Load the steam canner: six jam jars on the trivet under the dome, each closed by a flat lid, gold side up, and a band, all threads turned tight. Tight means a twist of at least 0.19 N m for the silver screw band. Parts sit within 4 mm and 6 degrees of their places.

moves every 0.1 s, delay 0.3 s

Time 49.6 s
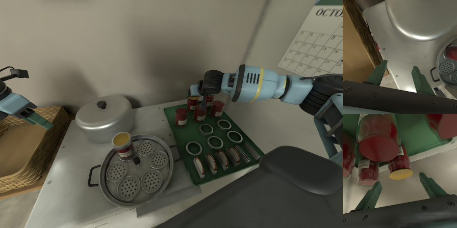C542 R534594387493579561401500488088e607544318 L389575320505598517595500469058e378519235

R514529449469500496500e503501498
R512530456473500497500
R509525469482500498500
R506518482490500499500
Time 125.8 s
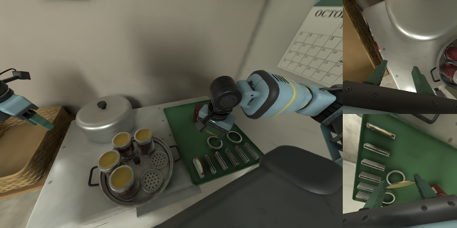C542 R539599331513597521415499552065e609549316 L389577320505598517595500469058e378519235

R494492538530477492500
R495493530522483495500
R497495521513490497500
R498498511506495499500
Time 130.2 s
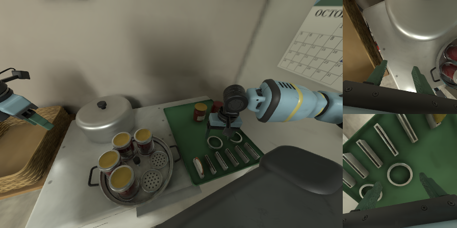C542 R551615333500600501400500507088e622550305 L389576320505598517595500469058e378519235

R500515500
R500508500
hold
hold
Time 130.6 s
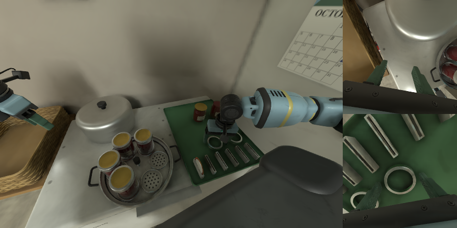C542 R551623333500600500400500507088e621552306 L389577320505598517595500469058e378519235

R500500500499500500460
R500500500499500500460
R500500500500500500460
R500500500500500500490
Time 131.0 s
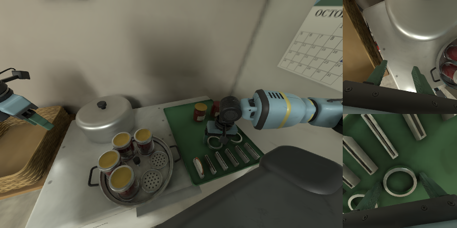C542 R551624333500600500400500507078e621552306 L389576320505598517595500469058e378519235

R500500500500500500490
R500500500500500500490
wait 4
R500492501
R499482504500499500500
R497469509500494500500
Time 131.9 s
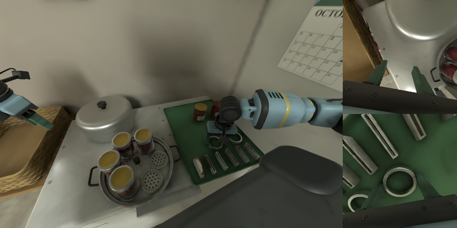C542 R551624333500600500400500507071e621552306 L389577320505598517595500469058e378519235

R496458515500489500500
R494452520500484500500
R493453523500481500500e489486511
R491460531500483499500e483486516
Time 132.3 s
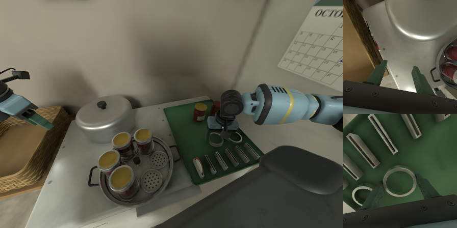C542 R550614336500600500400500501071e620549307 L389576320505598517595500469058e378519235

R489471539500486499500
R487489544500488500500
R487502545501489500500
R491507535501493500500
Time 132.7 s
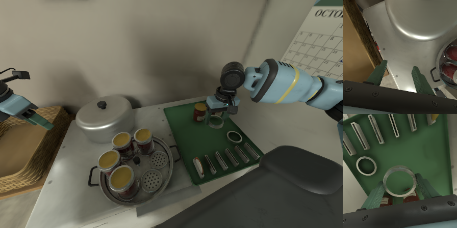C542 R547594348501600500403500475071e613544314 L389576320505598517595500469058e378519235

R494506522501496500500
R497504511
hold
hold
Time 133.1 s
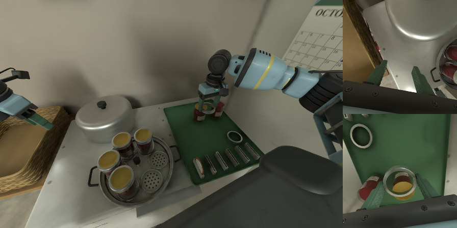C542 R542594365500600500407500462071e603545320 L389576320505599517595500469058e378519234

hold
R497501507
R494503514
R493505517
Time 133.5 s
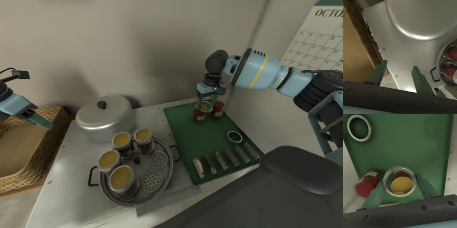C542 R541595367501600500408501461071e603545320 L389576320505598517595500469058e378519235

R494507516e486499507
R496509510
R498510504
R500511501
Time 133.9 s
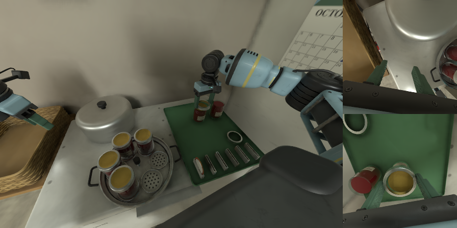C542 R539597373501600500408501462071e597545323 L389577320505598517595500469058e378519235

R501509500500504500500
R501507500500523500500
R500505500500543501500
R500505500500552500500e500500500
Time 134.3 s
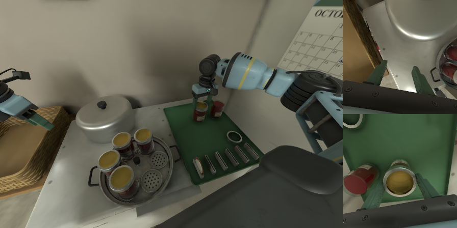C542 R538602374501600500407501464071e596547324 L389577320505598517595500469058e378519235

R500505500500554500500e499499501
R500505500500555501500e501501500
R501505500500555501500e501502500
R501505500500555501500e501502500
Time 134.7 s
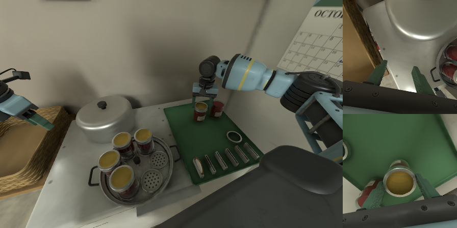C542 R538602375501600500406501534071e596547324 L389577320505598517595500469058e378520235

R500505500500555501500e502502499
R500505500500554501500e502502499
R500505500500554501500e500502500
R501505500500555501500e502502499
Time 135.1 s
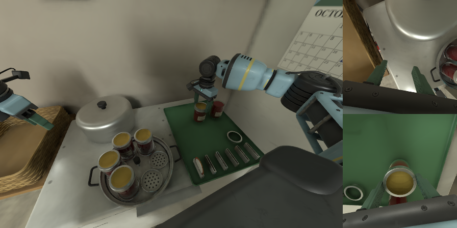C542 R538602374501600500462500592071e596547324 L389576320505598517595500469058e378519235

R501505499500555500500e502502499
R500505499500555500500e500502500
R500505499500555500500e500501500
R500505499500554500500e500501500
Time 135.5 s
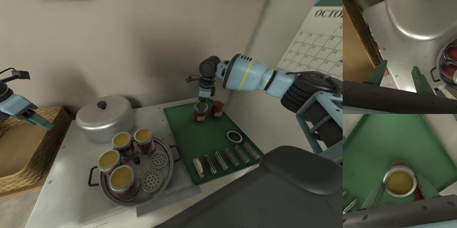C542 R538602374500600500542500591071e596547324 L389577320505598517595500469058e378519235

R500505499500554500500e500502500
R500505499500555501500e501502500
R500505499500555501500e501502500
R499505499499555501500e500502500
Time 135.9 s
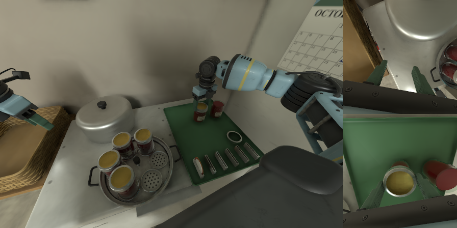C542 R538603374501600501595499531071e596547324 L389577320505598517595500469058e378519235

R499505499499554501500
R499505499500554501500
R499505500500555501500
R499505500500555501500e500501500
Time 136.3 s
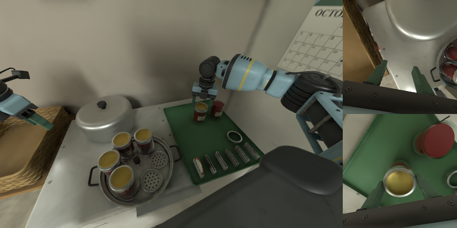C542 R538603374501600501587499451071e596547324 L389576320505598517595500469058e378519235

R499505500500554502500e502500499
R499505500500554502500e502501499
R499504500501551501500e502502499
R499503500501532500500
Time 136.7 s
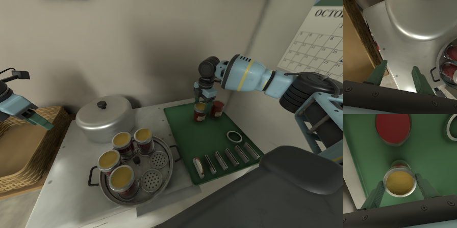C542 R538603374501600500523499403071e596548324 L389576320505598517595500469058e378519235

R499501501500512500510
hold
hold
hold
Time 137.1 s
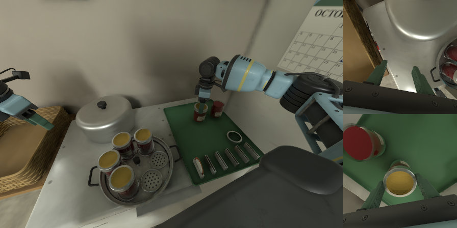C542 R538603374501600499475500403076e596548324 L389577320505598517595500469058e378519235

R500499499501497500500
R500500500501482500500
R500500500500465500500
R500500500500453500500
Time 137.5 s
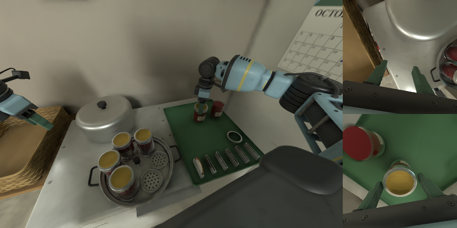C542 R538603374501600500476500403081e596548324 L389576320505598517595500469058e378519235

R500500500500447500500e500497500
R501500500500444499500
R500500500500443499500
R500501499500443499500
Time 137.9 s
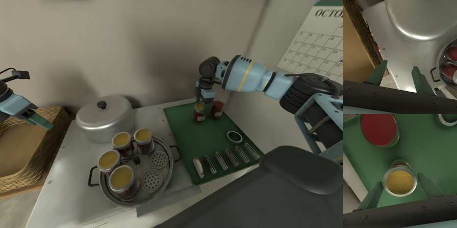C542 R538603374500600500541500409081e596548324 L389577320505598517595500469058e378519235

R500500500500444500500e501498500
R501500500500450500500
R500500500500459500500
R500500500500476499500
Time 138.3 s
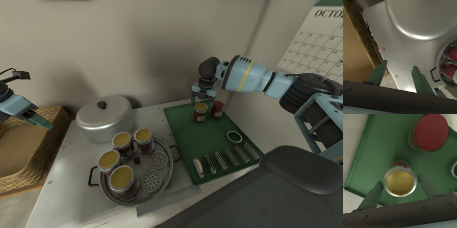C542 R538603374500600500596500472081e596548323 L389577320505598517595500469058e378519235

R500500500500492499460
R500500500500499500460
R500500500500500500460
R500500500500500500490
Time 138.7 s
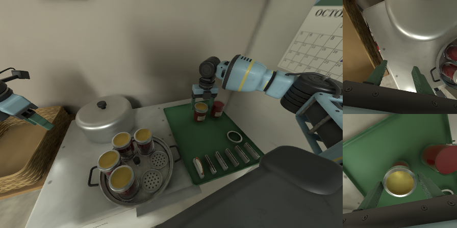C542 R538603374501600500599499511072e596548323 L389576320505598517595500469058e378519235

R500501500500500500490
R500502500500500500490
R500504500
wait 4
R500506500500508501500
